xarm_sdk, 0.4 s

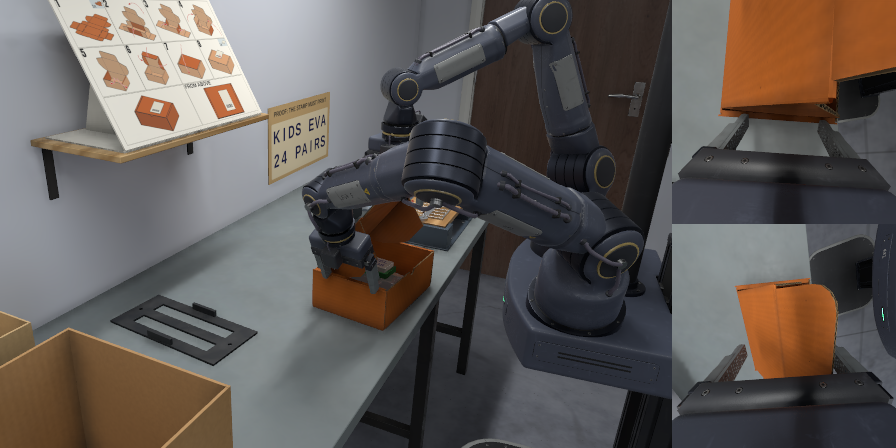R 430 -2 234, 0 0 -100, -97 23 0, 110. L 473 144 98, -9 -40 -91, -97 23 0, 100. Base. Camera 183 1115 613, 29 -88 -37, -94 -33 3
right.set_servo_cartesian([430.3, -2.0, 234.5, 179.9, -0.3, -103.1])
right.set_gripper_position(846)
left.set_servo_cartesian([473.4, 144.1, 98.3, -179.8, -24.3, -103.2])
left.set_gripper_position(772)
base.move(0.0, 0.0, 0.0)

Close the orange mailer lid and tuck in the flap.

right.set_servo_cartesian([437.6, -5.2, 209.1, 182.5, -0.3, -102.6])
left.set_servo_cartesian([473.5, 141.4, 87.5, -179.9, -23.9, -102.7])
left.set_gripper_position(774)
base.move(-0.1, -0.1, 0.0)
